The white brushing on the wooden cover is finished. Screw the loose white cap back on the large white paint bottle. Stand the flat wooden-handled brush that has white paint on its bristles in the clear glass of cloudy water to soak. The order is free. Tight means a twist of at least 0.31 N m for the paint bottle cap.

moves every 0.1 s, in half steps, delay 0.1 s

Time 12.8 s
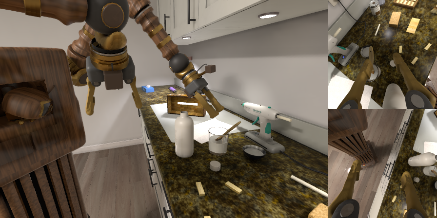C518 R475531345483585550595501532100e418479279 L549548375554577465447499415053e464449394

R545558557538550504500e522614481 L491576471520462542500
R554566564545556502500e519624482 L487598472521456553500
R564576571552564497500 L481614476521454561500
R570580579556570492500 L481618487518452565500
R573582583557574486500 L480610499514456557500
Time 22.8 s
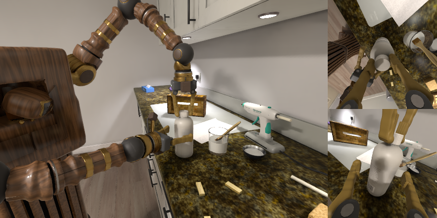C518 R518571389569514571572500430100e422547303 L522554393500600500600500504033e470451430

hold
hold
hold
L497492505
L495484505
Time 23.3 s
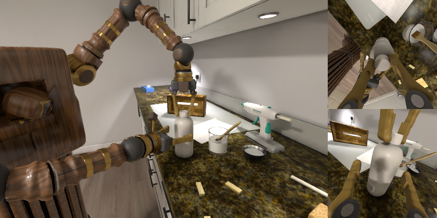C518 R518571389569514571572500430100e422547303 L522554393500600500600500491033e470452432

L488482497
L477480486
L465484474
R489486503500500500486 L459490468
L464494472500502500500
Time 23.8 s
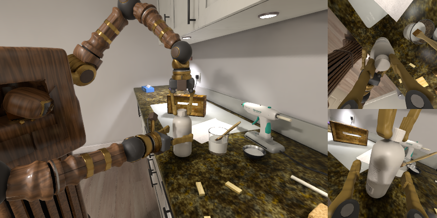C518 R518571389569514571572500430100e422547303 L520552391500600500600500491033e468450431

R489488503498500499470 L471498478
L482506489
L489512495
R490486508501500498500 L492512498500506500500
R492482508 L494508500500514500500
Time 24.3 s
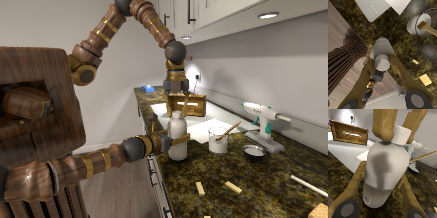C518 R518572389569514571572500430073e422547302 L515553386500600500599500490033e467448427

L493506502500536500500
L495504503498558501500
L496504501498584501500
L498504501498602501500
L496504501499604502500
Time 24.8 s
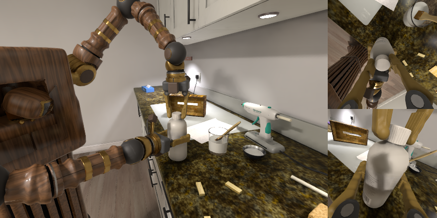C518 R518572388569514571572501430072e421549303 L515553386500600501593500463033e469450430

L496504501499594502500
L496504501498572499500
L495504503500554500500
L493502504500536500500
R485476510 L493502504e530530487
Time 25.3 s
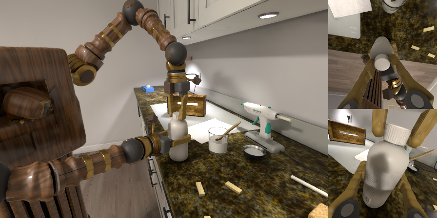C518 R519572388572513568569500428072e422547303 L516554386500600500559500419034e472455437

hold
hold
hold
hold
R485478509498494499510 L495506503500508500511
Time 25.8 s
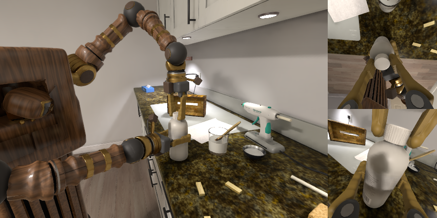C518 R519572389571513569569500428073e422547303 L516553386500600500554501416034e472456438

hold
hold
hold
R483488495500498500518 L497488503500504500515
R471484486 L497470505
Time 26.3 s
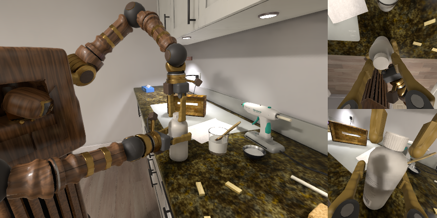C518 R518571389570514570571500430083e423546303 L515554386499600500551501414045e473456438

R456480470 L490448506
R441478456e484488426 L477428508
R432476445e477488413 L457426514
R425476441e470494411 L437438521
R430478444e468496419 L427454524
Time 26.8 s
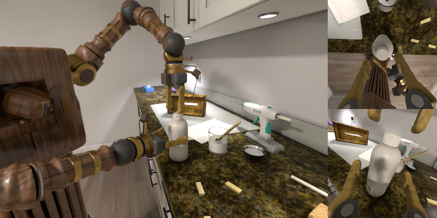C518 R511570382570514570571500430100e422540290 L513545387499600500550500413060e468453442

R440482453e466502433 L432470523
R457486468e470510455 L448480517
R474490483e479518478 L470488513
Re485524494
hold
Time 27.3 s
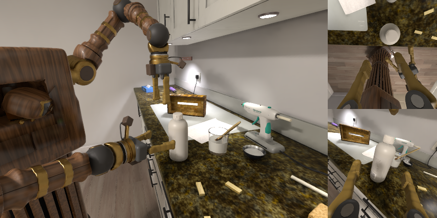C518 R501567372570514570571500430100e418536277 L501538390500600500550500413060e459449449

R494492507500500500500
hold
hold
hold
hold
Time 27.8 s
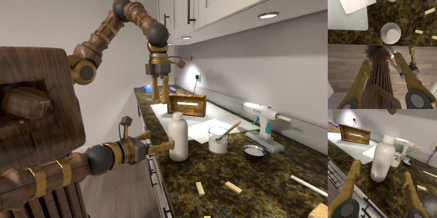C518 R500567371570514570571500430100e418535276 L501538390499600500550501413060e459449449

hold
L495498503
hold
hold
hold
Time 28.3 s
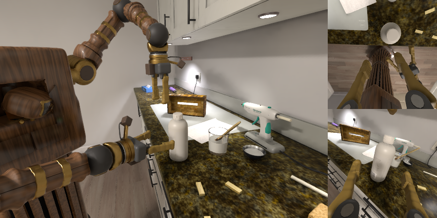C518 R500567372570514570571500430100e418535276 L501538390499600500550501413060e459449449

hold
hold
hold
hold
hold
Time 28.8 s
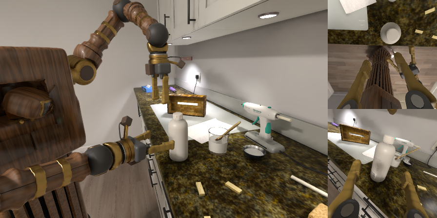C518 R500567372570514570571500430100e418535276 L501538390499600500550501413060e459449449

hold
hold
hold
hold
hold
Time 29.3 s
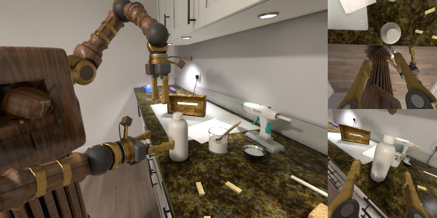C518 R500567372570514570571500430100e418535276 L501538390499600500550501413060e459449449

hold
hold
hold
hold
hold
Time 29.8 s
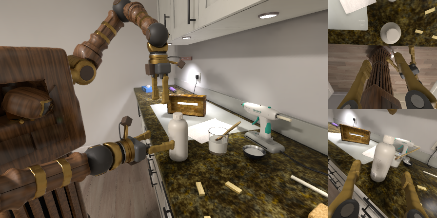C518 R500567372570514570571500430100e418535276 L501538390499600500550501413060e459449449

done
